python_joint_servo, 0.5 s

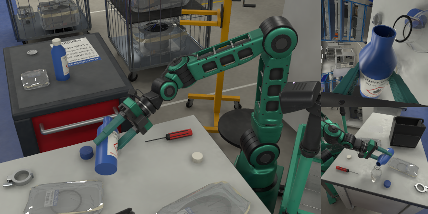R joints -32 -5 -9 125 -33 2 76, 699 331 1134, 44 78 -45, -30 -35 -89, 64. Camera 170 1099 1951, 32 -74 -59, -92 -39 0
arm.servo_j([-0.556, -0.083, -0.158, 2.183, -0.567, 0.034, 1.319])
arm.gripper.move(0.064)

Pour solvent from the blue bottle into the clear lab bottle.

arm.servo_j([-0.551, -0.082, -0.164, 2.182, -0.589, 0.028, 1.333])
arm.gripper.move(0.054)
